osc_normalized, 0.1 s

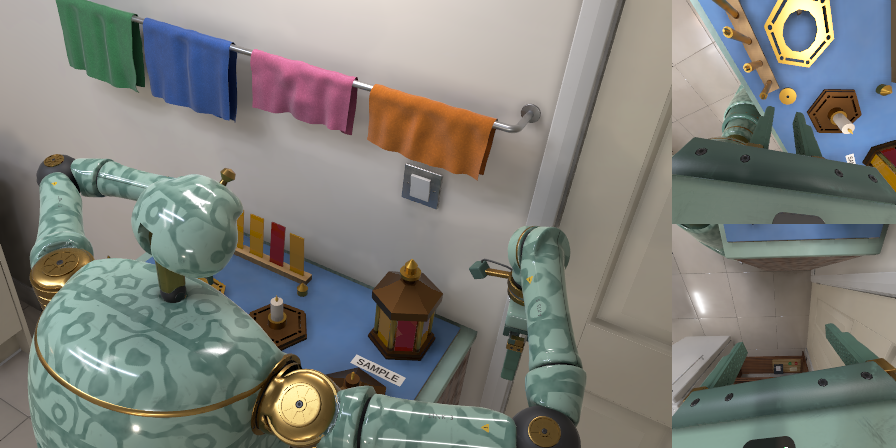R 410 -434 273, 0 -1 -100, 98 20 0, 110. L 340 201 167, 1 0 -100, 80 -61 1, 28. Base. Camera -446 -561 1119, 70 39 -60, 52 -86 4

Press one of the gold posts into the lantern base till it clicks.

[0.000, 0.000, 0.000, 0.000, 0.000, 0.000, -1.00, -0.037, 0.047, -0.011, -0.001, 0.001, 0.056, 0.50, 0.000, 0.000, 0.000]
